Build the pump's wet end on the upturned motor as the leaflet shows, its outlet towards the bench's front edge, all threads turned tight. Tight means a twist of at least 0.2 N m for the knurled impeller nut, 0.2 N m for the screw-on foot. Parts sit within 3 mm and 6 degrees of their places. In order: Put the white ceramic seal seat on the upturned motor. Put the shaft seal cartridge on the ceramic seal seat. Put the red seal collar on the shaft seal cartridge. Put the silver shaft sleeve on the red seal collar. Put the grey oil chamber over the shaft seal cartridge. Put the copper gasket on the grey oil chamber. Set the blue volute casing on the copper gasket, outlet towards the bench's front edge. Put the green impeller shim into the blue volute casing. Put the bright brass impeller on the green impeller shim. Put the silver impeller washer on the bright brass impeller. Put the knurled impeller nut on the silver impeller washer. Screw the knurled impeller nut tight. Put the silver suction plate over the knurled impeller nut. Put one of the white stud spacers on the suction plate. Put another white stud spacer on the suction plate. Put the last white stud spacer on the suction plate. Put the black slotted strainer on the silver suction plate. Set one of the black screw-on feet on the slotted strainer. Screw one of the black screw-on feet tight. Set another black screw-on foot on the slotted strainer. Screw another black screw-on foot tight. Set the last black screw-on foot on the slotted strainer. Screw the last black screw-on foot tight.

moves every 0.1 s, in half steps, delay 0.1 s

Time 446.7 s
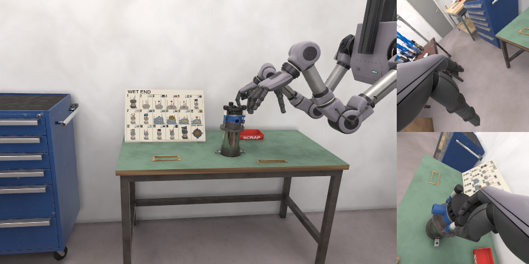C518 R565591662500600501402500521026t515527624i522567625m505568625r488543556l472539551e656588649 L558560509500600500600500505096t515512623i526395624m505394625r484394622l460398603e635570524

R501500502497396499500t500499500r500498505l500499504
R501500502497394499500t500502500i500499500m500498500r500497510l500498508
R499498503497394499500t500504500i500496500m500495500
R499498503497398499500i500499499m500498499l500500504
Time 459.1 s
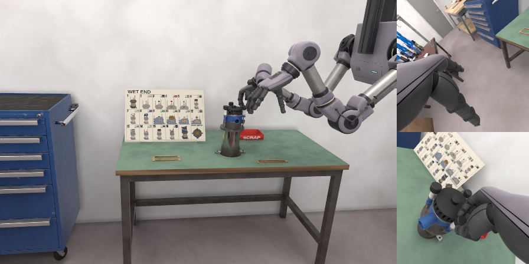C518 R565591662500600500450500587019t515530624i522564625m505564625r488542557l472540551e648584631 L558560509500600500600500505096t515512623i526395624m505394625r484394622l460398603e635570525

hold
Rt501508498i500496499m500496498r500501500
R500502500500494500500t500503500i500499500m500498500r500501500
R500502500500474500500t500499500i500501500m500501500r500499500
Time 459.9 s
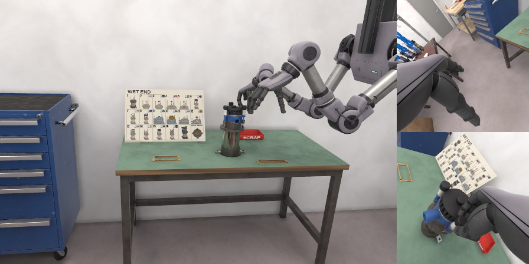C518 R565592661501600500422500562023t515528624i522566625m505566625r488542556l472540551e651585635 L558560509500600500600500505096t515512623i526395624m505394625r484394622l460398603e635570524

R503498501498394501500i500502500m500502500
R501498502498394501500r500500502l500499502
R501498502498394501500r500499505l501498505
R503500501497394499500r500498506l501497506
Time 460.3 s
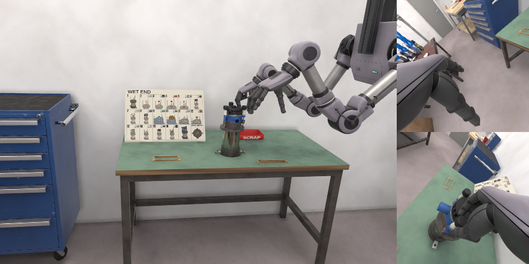C518 R565592662500600502400500492027t515526624i522568625m505568625r488542557l472540552e657587656 L558560509500600500600500505096t515512623i526395624m505394625r484394622l460398603e635570524

R501498502497394499500t500502500i500498500m500498500r500499508l500498507
R499498503497396499500t500505500i500495500m500495500
R499498503497400499500
R501498502497412499500t500504499i500498499m500498499
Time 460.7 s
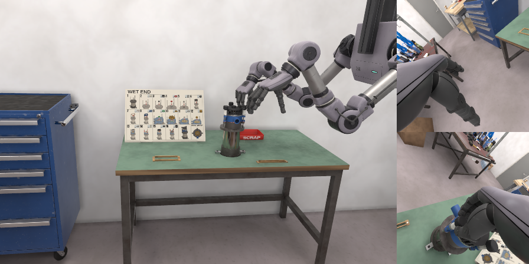C518 R566592662500600501432501427022t515528624i522565626m505565626r489540566l473537559e654579678 L558560509500600500600500505096t515512623i526395624m505394625r484394622l460398603e635570524

R499498503497436499500t500507498i500497499m500498498r500500498l500500498
R498498501497486499500t501511497i500496499m500496498r500500497
R500498500498534501500t500510497i500496499l500500497
R500500500500574500500t500511498i500495499m500495499r500500497l500500497
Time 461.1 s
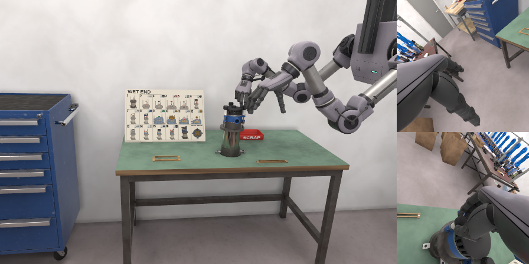C518 R566592662500600500452500412020t515530624i522564625m505564625r489541563l473537558e649575681 L558560509500600500600500505096t515512623i526395624m505394625r484394622l460398603e635570524

R499500498500596500500t500509498r500500497
R499500498500604500500t501509498m500494498l500500498
R499500498501606502500t501510497r500500497l500500498
R497500499500606500500l500501498
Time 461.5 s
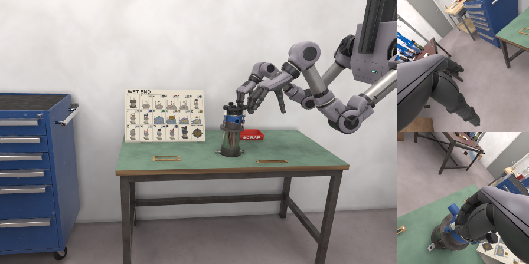C518 R566592662500600500411500455019t514530624i522564625m505564625r489541561l473537555e656581676 L558560509500600500600500505096t515512623i526395624m505394625r484394622l460398603e635570524

R497500499502608499500r500501497l500501498
R498500501502608499500
R500500500504604498500
R500500500504604498500r500501498l500501498
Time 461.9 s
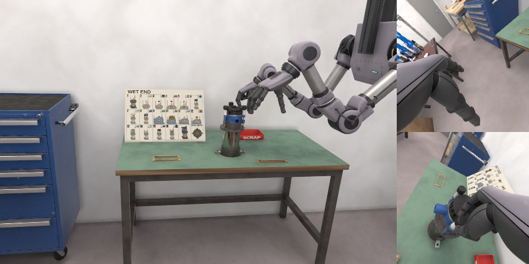C518 R565592662499600499405500530019t515530624i522564625m505564625r488541557l473538553e656588651 L558560509500600500600500505096t515512623i526395624m505394625r484394622l460398603e635570524

R499500498504602498500
R499500498502586499500
R500500500501566497500
R500500500501536497500
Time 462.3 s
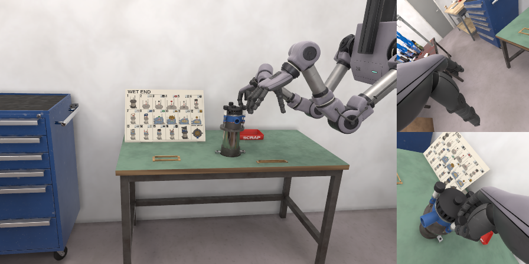C518 R565592662499600500447500585019t515530624i522564625m505564625r488542556l472539551e649584632 L558560509500600500600500505096t515512623i526395624m505394625r484394622l460398603e635570524

R500500500501514497500
R502500499502502499500
hold
hold
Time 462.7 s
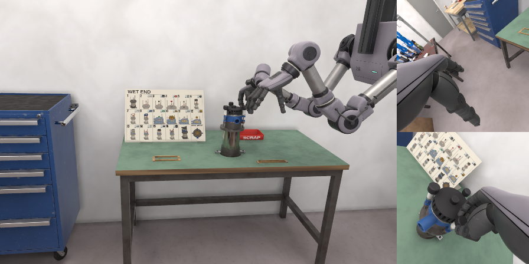C518 R565592662500600501452499588019t515530624i522564625m505564625r488542556l472539551e648583631 L558560509500600500600500505096t515512623i526395624m505394625r484394622l460398603e635570524

R500498500499498498500t501507499i500496499m500496499l500501500
R500498500499492498500t500503500i500499500m500499500
R502498499500474500500t500499500i500501500m500501500l500499500
R502500499500452500500l500499500
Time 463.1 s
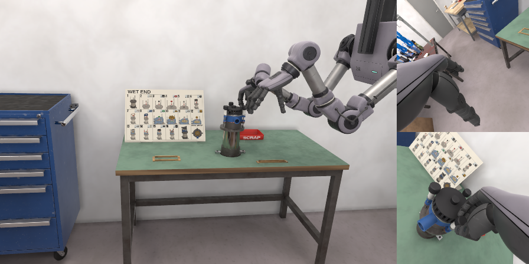C518 R565592662500600500449500586020t515529625i522564626m505565626r488542556l472540551e647583631 L558560509500600500600500505096t515512623i526395624m505394625r484394622l460398603e635570524

R503500501500426500500i500501500
R501500502498406501500t500499500m500501500
R501500502498396501500t500497500i500502500m500503500
R503500501500392500500
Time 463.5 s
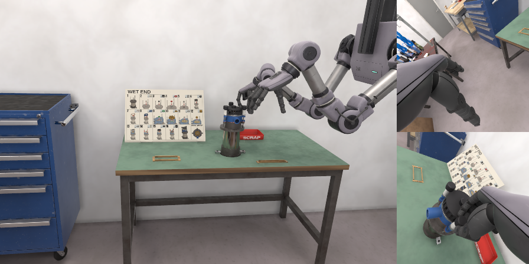C518 R565592661500600500412500547023t515528624i522566626m505566626r488542556l473539551e653587638 L558560509500600500600500505096t515512623i526395624m505394625r484394622l460398603e635570524

R501498502500394500500m500501500
R503500501498394501500i500502500r500499504l500499503
R503500501497396499500i500501500r500499505l500499505
R503500501497394499500t500502500i500497500m500498500r500498510l500499508
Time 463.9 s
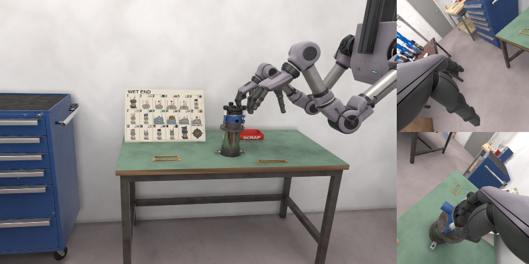C518 R565592662500600502404500474028t515526624i522568626m505568626r488542558l473538552e657586663 L558560509500600500600500505096t515512623i526395624m505394625r484394622l460398603e635570524

R499498503497394499500t500505500i499494500m500495500
R499498503496398500500
R499498503496414500500t500502499i500498499m500498499r500500501
R499498503497438499500t501506498i500497498m500498498r500500498l500500499
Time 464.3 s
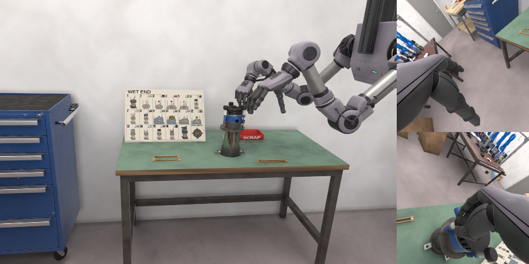C518 R566592662499600501446500416021t515528625i522564626m505564626r489540566l473538559e651577680 L558560509500600500600500505096t515512623i526395624m505394625r484394622l460398603e635570524

R500500500499486498500t501510497i500494498m500496498r500500497l500500497
R500500500499534498500t500510498r500500497
R502500499500572500500t499508498i500495499m500497499r500500497
R499500498500594500500t500506499i500497499m500498499r500500497l500500498
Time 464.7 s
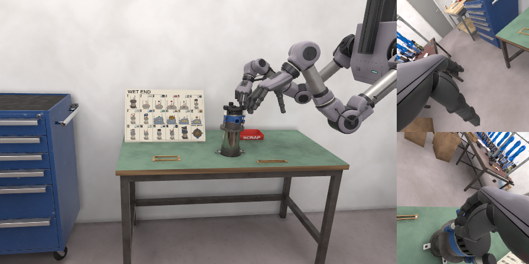C518 R566592662500600500447500415020t515530624i522564625m505564625r489540563l473538557e649575681 L558560509500600500600500505096t515512623i526395624m505394625r484394622l460398603e635570524

R499500498500606500500t501507499i500496499m500497499r500500497l500500498
R499500498500608500500t502508498i500495499m500496499r500500497l500500498
R497500499501606502500t502510498r500501497l500501498
R497500499503604501500l500501498
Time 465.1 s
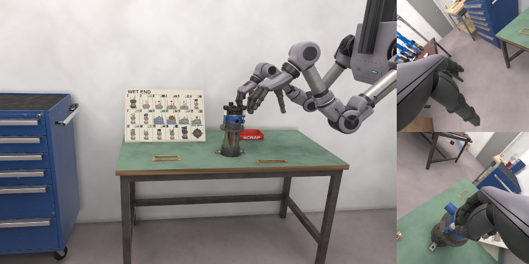C518 R565592662500600499401500483020t515529624i522564625m505564625r489540559l473538554e658586665 L558560509500600500600500505096t515512623i526395624m505394625r484394622l460398603e635570524

R499500498502606499500t501511497i499493498m500495498r500501498l500501498
R499500498502606499500r500501498l500501498
R500500500502604499500
R499500498503602496500
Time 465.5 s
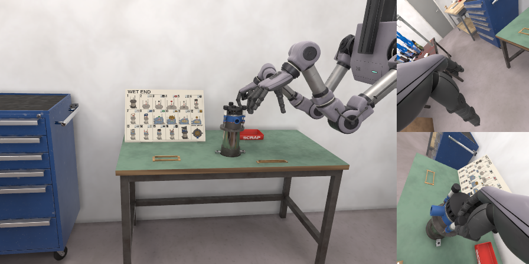C518 R565592662499600499416500554019t514530624i522564625m505564625r488542556l472539552e654587639 L558560509500600500600500505096t515512623i526395624m505394625r484394622l460398603e635570524

R497500499503588496500
R500500500504566498500
R500500500502538499500
Rt504511497r500501500l500501499
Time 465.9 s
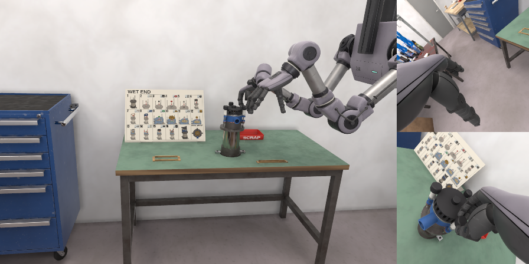C518 R565592662499600500450500586019t513530624i522563625m505564625r488542556l472539551e648584632 L558560509500600500600500505096t515512623i526395624m505394625r484394622l460398603e635570524

hold
hold
R502500499500498500500t503508498i500495499m500496499
R502500499500492500500t501503500i500498500m500499500
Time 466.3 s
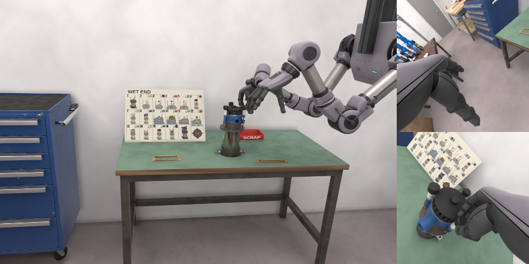C518 R565592662500600500452500588019t514530624i522563625m505564625r488543556l472540551e647583631 L558560509500600500600500505096t515512623i526395624m505394625r484394622l460398603e635570524

R502500499500472500500t499500500i500501500m500501500
R502500499499450498500t499499500
R503502501499422498500t500499500m500501500
R501500502500400500500t500499500i500500499m500501500
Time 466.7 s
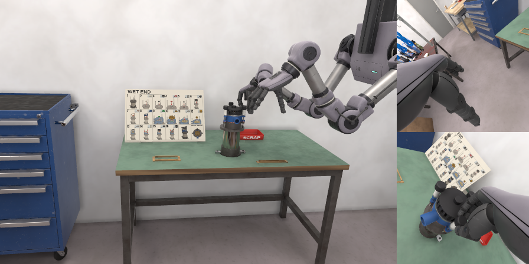C518 R565592661501600500426501567023t514528624i522565626m505566625r488543556l472540551e652586635 L558560509500600500600500505096t515512623i526395624m505394625r484394622l460398603e635570524

R501500502501390502500t500497500i500502500m500503500
R503500501498388501500i500503500m500502500
R503500501498388501500i500502500
R501498502498386501500i500501500r500498504l500498503
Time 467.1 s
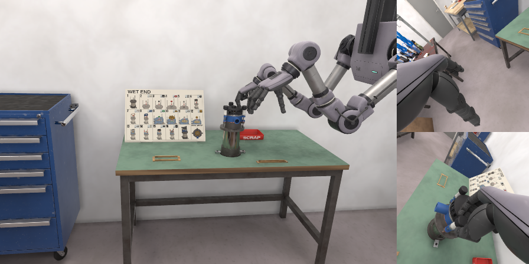C518 R565592662500600501400500506027t514526624i522567625m505568625r488543556l472540550e656588651 L558560509500600500600500505096t515512623i526395624m505394625r484394622l460398603e635570524

R501498502497386499500t501500500r500498506l501497505
R501498502497388499500r500498507l501498506
R501498502497388499500r500499505l500499505
R499498503497390499500t501502500i500498500m500498500r500499504l500500504
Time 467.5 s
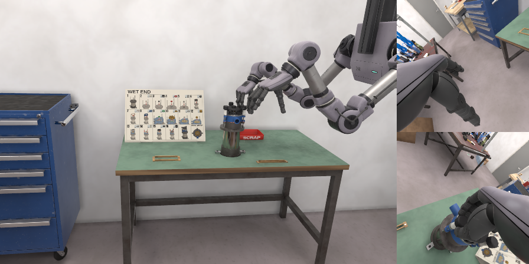C518 R566592662500600502434501425028t514525624i522568625m505568625r489540563l473538557e653578679 L558560509500600500600500505096t515512623i526395624m505394625r484394622l460398603e635570524

R499498503497406499500t501505500i500495500m500495500r500500503l500500503
R499498503497430499500m500495500
R500500500497464499500t500504500i500495500m500495500
R500500500499492498500t500507499i500496499m500496499
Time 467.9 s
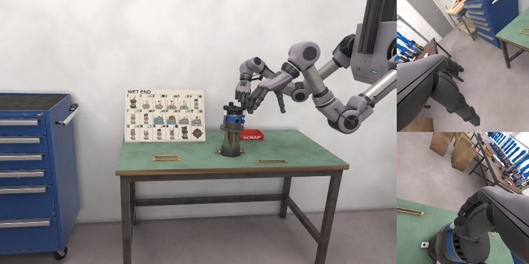C518 R565592662499600500479500402021t516528625i522564626m505564626r489540566l473538560e643572679 L558560509500600500600500505096t515512623i526395624m505394625r484394622l460398603e635570524

R500500500499524498500t502524491i499488496m500489495r500500497l500500498
R500500500500550500500t504539482i498480492m500482491
R502502499500576500500t505543477i498478491m500480489r500500497l500500497
R499500498500594500500t507543477i498477490m500478488r500500497
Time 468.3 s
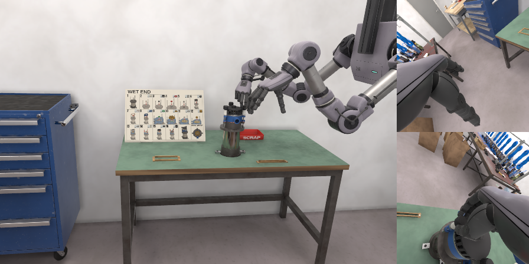C518 R566592662500600500457500410017t513531624i522563625m505563625r489540564l473538558e646573680 L558560509500600500600500505096t515512623i526395624m505394625r484394622l460398603e635570524

R499500498500604500500r500500497l500500498
R499500498501606502500r500500497l500500498
R497500499501606502500t511542477r500500497l500500498
R497500499500604500500
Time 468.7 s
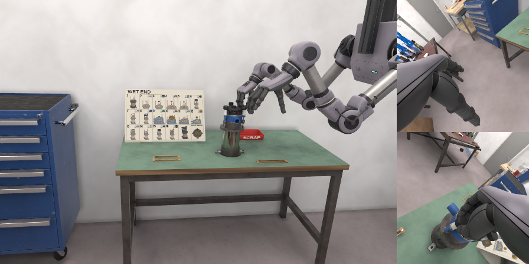C518 R566592661499600500404499471016t509531624i522562625m505564625r489540560l473538555e658585669 L558560509500600500600500505096t515512623i526395624m505394625r484394622l460398603e635570524

R498498501502586499500t514542477m500477488r500501497l500501498
R498498501502566499500
R499498503502540499500
Rt515542477i498480492r500501499l500501498
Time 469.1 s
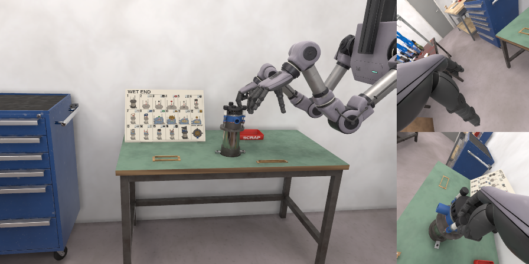C518 R565592661499600499401499516016t509531624i522561625m505564625r488541557l473538553e657588653 L558560509500600500600500505096t515512623i526395624m505394625r484394622l460398603e635570524

hold
hold
R500500504502530499500
R500500504502554499500
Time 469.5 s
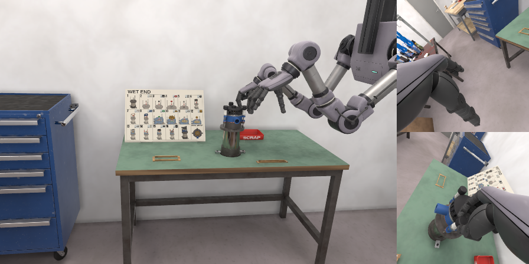C518 R565592661499600500403500526016t512531624i522561625m505564625r488542556l472539551e656588648 L558560509500600500600500505096t515512623i526395624m505394625r484394622l460398603e635570524

R499498503502544499500t514543476i498479491r500501499l500501499
R502498504502520499500
hold
hold
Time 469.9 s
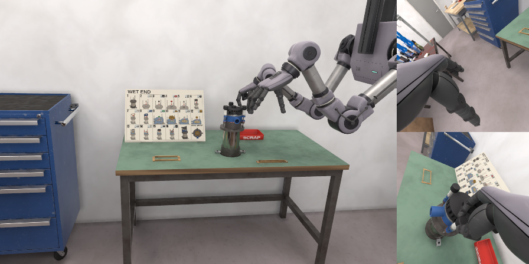C518 R565592661499600500410499543016t512531624i522561625m505564625r488543555l472540550e655587642 L558560509500600500600500505096t515512623i526395624m505394625r484394622l460398603e635570524

R500500504501532497500
R500500504499556498500
R502498504502546499500
Rt509541477m500475487
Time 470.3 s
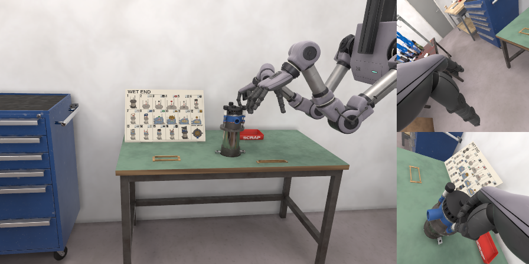C518 R564592661499600499422500563008t522538622i521558624m505564625r488543555l472540550e653586637 L558560509500600500600500505096t515512623i526395624m505394625r484394622l460398603e635570524

Rt496520487i499482491m500476488
Rt495520488i498480492
Rt497519489
Rt496509495i499488495m500485492r500499503l500499502
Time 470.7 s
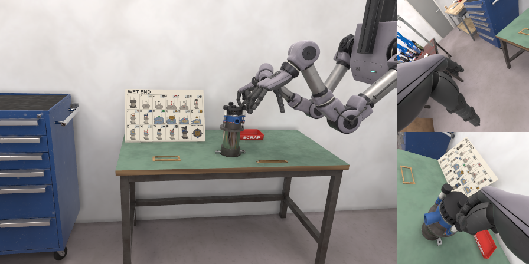C518 R563591661499600501425499566000t526553617i521557625m505561625r488543555l472540550e651586635 L557560509500600500600500505096t515512623i526395624m505394625r484394622l460398603e635570524

Rt493488505i500501499m500498498r500497506l501498505
Rt492473507i501510500m500507500r500499507
Rt491469508i501511501m500509500r500498508l500499505
Rt489463508m500509500l500499505
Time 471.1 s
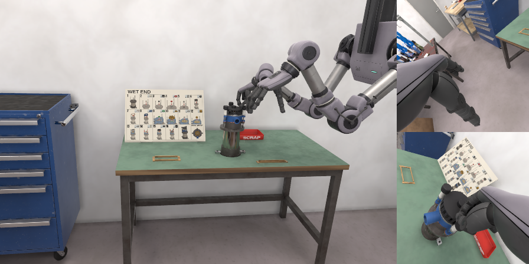C518 R564591661499600501425499566000t526550617i522563625m505564625r489541562l473538555e651586635 L558560509500600500600500505096t515512623i526395624m505394625r484394622l460398603e635570524

Rt487463506m500504500
Rt486469503r500500501
Rt494496500m500499500
R496482500t500509500m500499500
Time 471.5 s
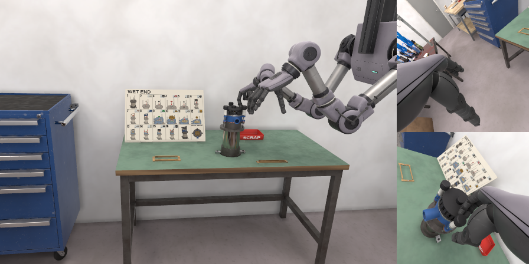C518 R566592662500600501425500566045t512510624i522570626m505570625r489540566l473537559e652586635 L558560509500600500600500505096t515512623i526395624m505394625r484394622l460398603e635570524

R502466499t503510500
R516454500499500503500t503511499i500498499m500498499r500500499l500500499
R534452500498500505500t502501500i500503500m500503500r500501500l500501500
R557462503499500510500i500505500m500504500r500501500
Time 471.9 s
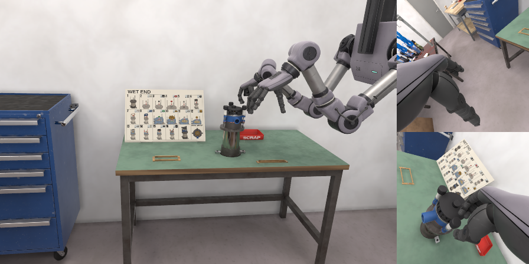C518 R567584662499600500425499566031t515523624i522569625m505569625r489540566l473537559e650585635 L558560509500600500600500505096t515512623i526395624m505394625r484394622l460398603e635570524

R575474504500500512500t500498500i500504500r500500501l500500501
R584480504500500512500t500496500i500505500m500505500
R586480503498500513500t500499500i500501500m500501500
R583480502499500514500t500496500i500504500m500504500
